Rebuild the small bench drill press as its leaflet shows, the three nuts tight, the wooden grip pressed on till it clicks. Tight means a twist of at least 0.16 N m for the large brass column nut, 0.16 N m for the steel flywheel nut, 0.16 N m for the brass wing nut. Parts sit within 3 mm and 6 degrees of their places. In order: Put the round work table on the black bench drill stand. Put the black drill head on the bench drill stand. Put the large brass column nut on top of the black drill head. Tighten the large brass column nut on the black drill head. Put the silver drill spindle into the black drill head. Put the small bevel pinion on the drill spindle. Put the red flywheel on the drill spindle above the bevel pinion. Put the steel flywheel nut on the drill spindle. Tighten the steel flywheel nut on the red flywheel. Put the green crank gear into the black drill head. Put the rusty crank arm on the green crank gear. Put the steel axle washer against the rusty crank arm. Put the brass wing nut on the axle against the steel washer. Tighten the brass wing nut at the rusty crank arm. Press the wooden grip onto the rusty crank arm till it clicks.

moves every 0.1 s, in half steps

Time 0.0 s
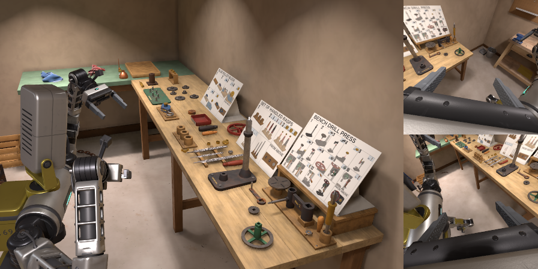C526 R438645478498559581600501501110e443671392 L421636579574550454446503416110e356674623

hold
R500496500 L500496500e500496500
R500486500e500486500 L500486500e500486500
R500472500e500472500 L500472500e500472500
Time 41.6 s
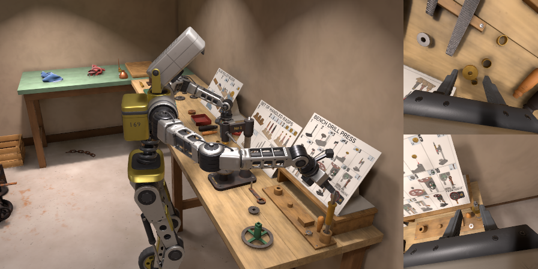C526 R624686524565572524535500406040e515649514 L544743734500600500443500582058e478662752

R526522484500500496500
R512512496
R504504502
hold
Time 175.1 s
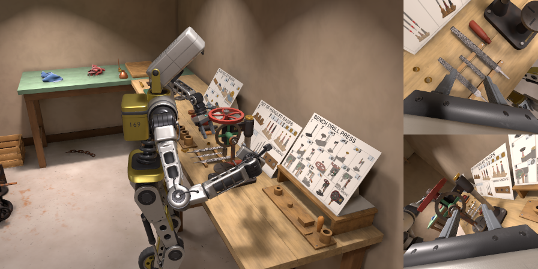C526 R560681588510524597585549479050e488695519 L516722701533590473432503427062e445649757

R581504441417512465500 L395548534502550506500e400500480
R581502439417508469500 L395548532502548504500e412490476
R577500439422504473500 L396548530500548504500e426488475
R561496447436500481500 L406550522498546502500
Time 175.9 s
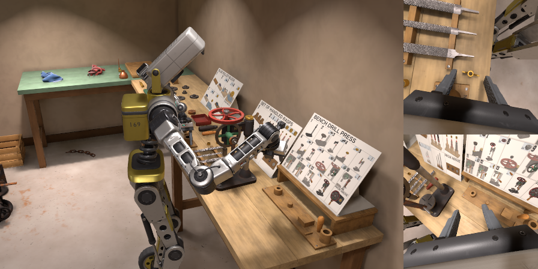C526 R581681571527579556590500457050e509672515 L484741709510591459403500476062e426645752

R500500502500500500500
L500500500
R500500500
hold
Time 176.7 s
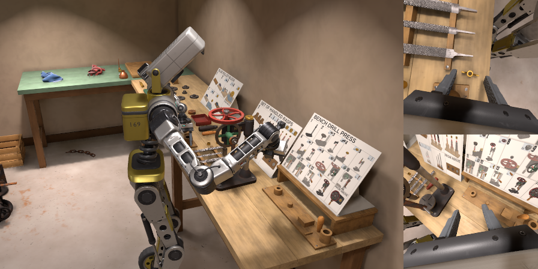C526 R581681571526579556590500457050e509672515 L484742709510590458403500477062e427645752

hold
hold
hold
hold
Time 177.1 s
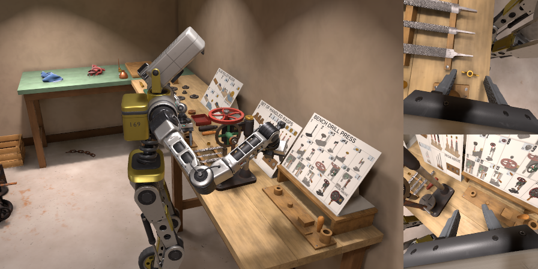C526 R581681571526579556590500457050e509672515 L484742709510590458403500477062e427645752

hold
hold
L502512498502502500500
L502524494502506500500e536500511
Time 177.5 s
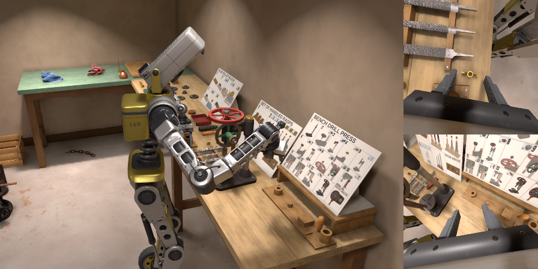C526 R581681571526579556590500457050e509672515 L484744708509591459402500478062e428645753

L502530492
L502528494
L502518496
L500506498500500500460
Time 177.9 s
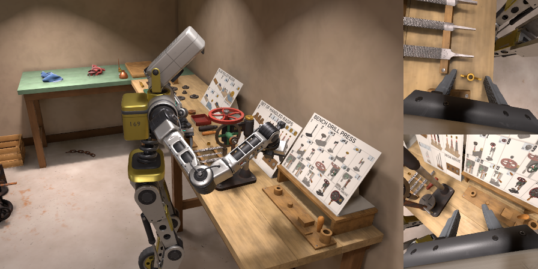C526 R581681571526579556590500457050e509672515 L484748707509591459402500480062e436647755

L500500500500500500460
L500500500500500500460
L500500500500500500490
L500500500500500500490
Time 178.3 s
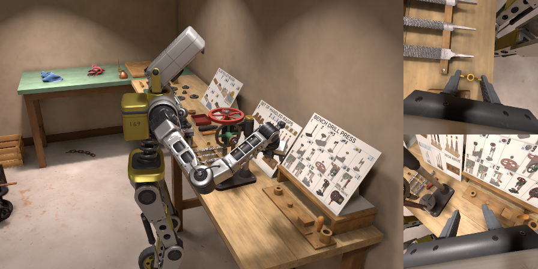C526 R581681571526579556590500457050e509672515 L484749707508591459402500480044e436647755

L500500500500500500490
hold
hold
hold
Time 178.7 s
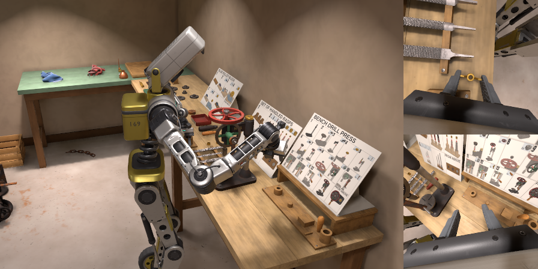C526 R581681571526579556590500457050e509672515 L484749707508591459402500480044e436647755

hold
hold
hold
Re500500498 L500480500e488488496
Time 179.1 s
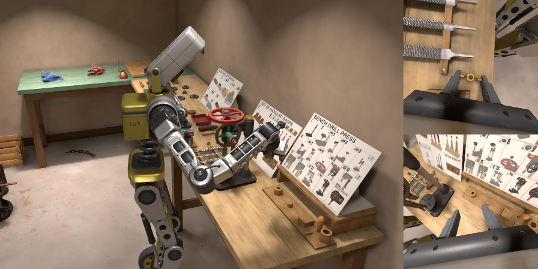C526 R581681571526579556590500457050e509672515 L484748707509591459402500480044e436647755

L502462498
L516450490500496500500
L538446479500492500500
L559456459
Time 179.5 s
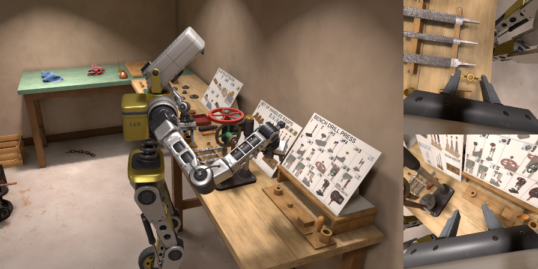C526 R581681571526579556590500457050e509672515 L490737704510591460403500476044e432644754

L573470435500498500500
L571482415
L562490401500498498500
L546500393500496500500
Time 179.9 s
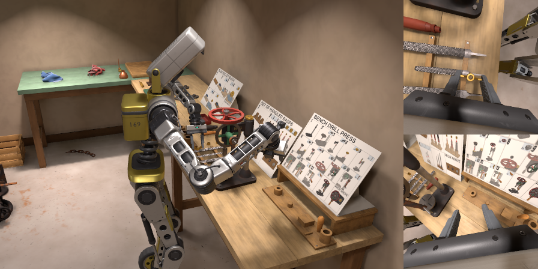C526 R581681571526579555590500457050e509672515 L504734684510591460403500476044e454652757

L532506387500492500500e632546482
L520510386502490500500e633552464
L512512384500490500500e625562446
L504516382500486500500
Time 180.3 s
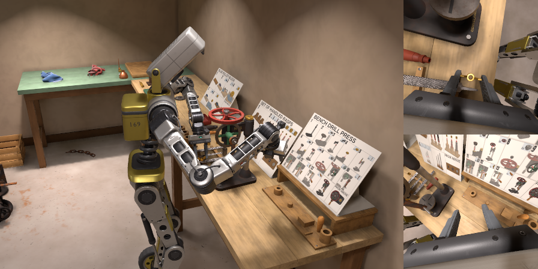C526 R581681571526579555590500457050e509672515 L508736659513591461405500469044e482663750

L498516384500484500500
L498516384500482500500
L498516382500478500500e572582387
L502514382500474500500e558576375
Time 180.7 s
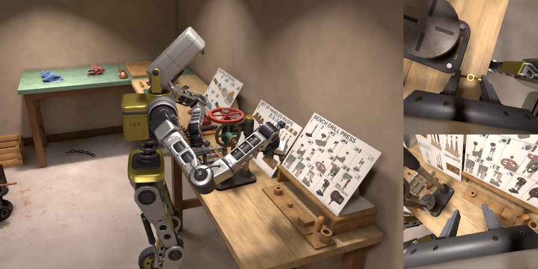C526 R581681571526579555590500457050e509672515 L508740633518592464411500455044e501682728

L508512384500472498500e542568371
L520510388500466498500e526558372
L534510393498462498500e514546378
L546514411496462498500
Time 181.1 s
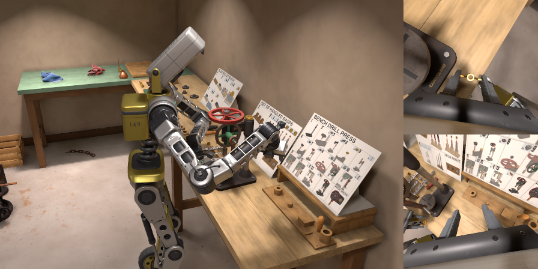C526 R581681571526579555590500457050e509672515 L513743609528591470426500433044e508695700

L549520437496466498500
L531528469498478498500
L512532490
L502522500
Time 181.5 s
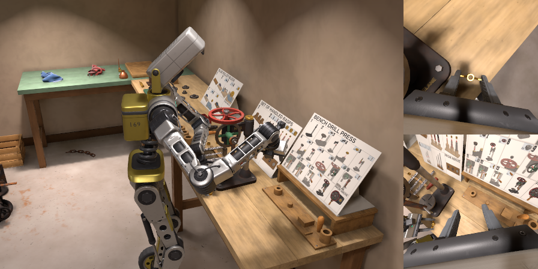C526 R581681571526579555590500457050e509672515 L519748602533591473436500424044e506699689

hold
hold
hold
hold
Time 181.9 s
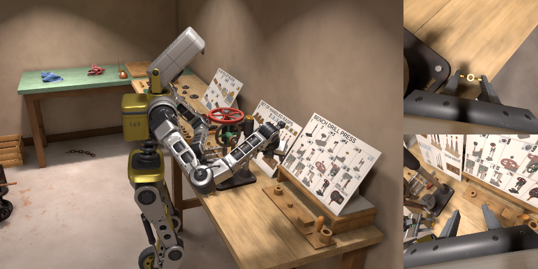C526 R581681571526579556590500457050e509672515 L519748602533590473436500424044e506699690

L500504502500500500518
hold
L500504502
hold
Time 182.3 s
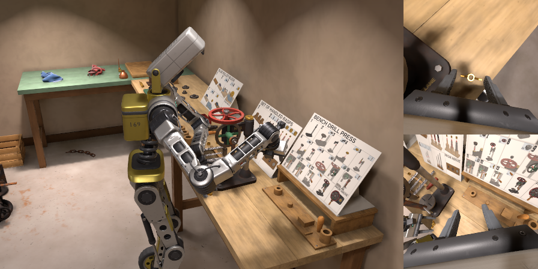C526 R581681571526579556590500457050e509672515 L519749603533590473436500423062e506700690

R494504500490484490486 L498490504
R484514502476454474500 L494472506
R468526505465434467500 L480460504494502506500
R454536509463426465500 L458460501484506514500
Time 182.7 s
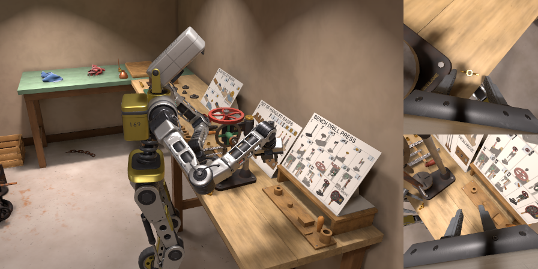C526 R576685572523584549597477494036e508671514 L516743603530590469435495424062e507699691

R442544513463424467500 L436472513478508518500
R432552517465424469500 L419494539480508516500
R426556521467422471500 L431502567482508516500
R424560525468420475500 L466490591478508520500e460462639
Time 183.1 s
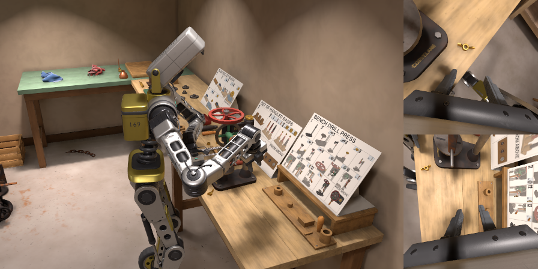C526 R561697576518591538574462555036e501670510 L501740614515587454432475431062e500700707

R422564529470418477500e480510494 L500474604474508524500
R421566531470418481500 L520464606472508526500
R423566535472418482500 L532458601474506526500
R425566539474416484500 L544454597478502524500
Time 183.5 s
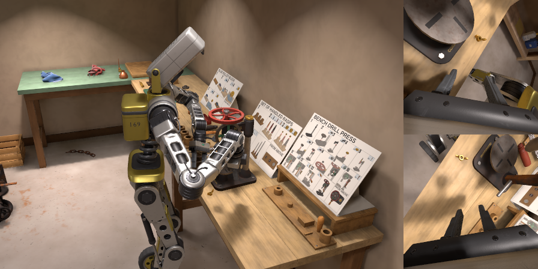C526 R544712583513596526520472594036e499673510 L506732637497578438436450441062e490681738

R425566543474414486500 L552454597484496518500
R429566545474414488500 L556454595492492514500
R433566547476414492500 L556456595500488510500
R437568549478414496500 L560458595506482502500
